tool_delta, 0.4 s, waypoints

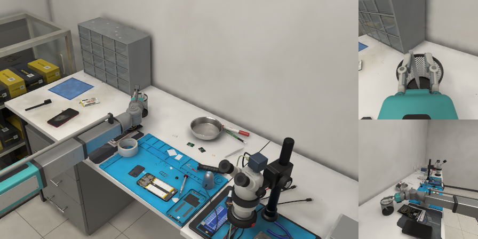R -167 907 1494, 2 3 100, 100 0 -2, 22. Camera 1016, 2 58 82, 100 -3 0

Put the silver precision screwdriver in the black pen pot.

R506500500499500499500
